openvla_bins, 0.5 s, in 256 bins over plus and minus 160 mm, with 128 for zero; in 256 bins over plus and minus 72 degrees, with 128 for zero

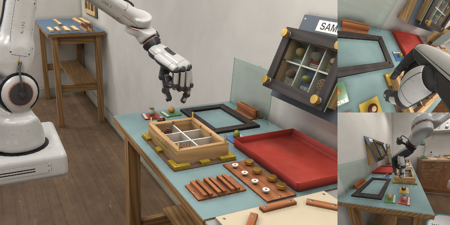R 26 -56 1493, 0 95 31, 92 12 -38, 18, tips 21 39 177, 22 94 178, 9 62 105, -14 57 94, -31 56 83. Base. Camera 555, 1 -94 -33

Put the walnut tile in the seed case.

120 106 210 129 128 129 32 128 128 128 128 128 128 128 128 128 128 128 128 129 127 129 128 128 128
